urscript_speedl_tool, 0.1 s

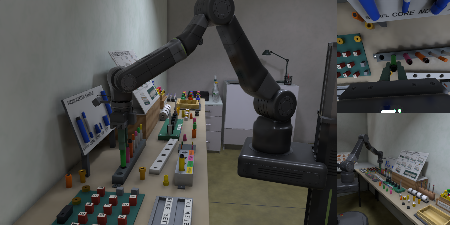R -153 327 899, 0 100 0, 12 0 99, 17. Base. Camera 437, 0 23 97, 100 0 0

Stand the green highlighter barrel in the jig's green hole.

speedl(in_tool([-0.103, 0.015, -0.132, 0.00, 0.00, 0.00]), a=5)
rq_move(228)
set_base([0.000, 0.000, 0.00])
